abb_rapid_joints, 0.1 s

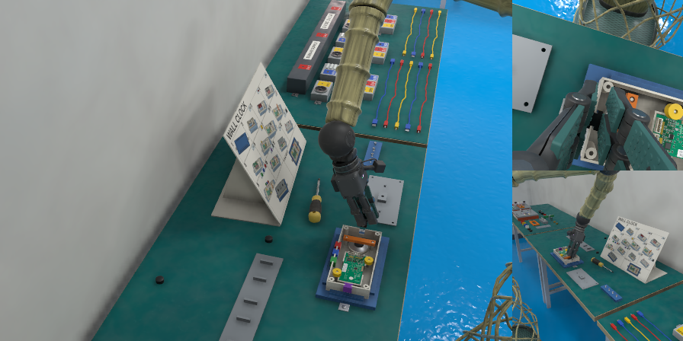R joints 99 29 43 113 -70 -53 68, 512 -103 85, -40 2 -92, 5 100 0, 13. Torso joints 826. Base. Camera 480 1161 1105, 20 -79 -58, -97 -25 0
MoveAbsJ [99.4,29.3,42.9,113.2,-70.1,-53.1,67.8], vmax, fine, tool0;
g_MoveTo 12.6;
Set_torso [826.1];
Set_base [0.0,0.0,0.0];

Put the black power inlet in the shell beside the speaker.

MoveAbsJ [99.2,29.1,42.9,113.1,-70.2,-53.1,67.6], vmax, fine, tool0;
g_MoveTo 0.0;
Set_base [-0.1,0.0,0.0];
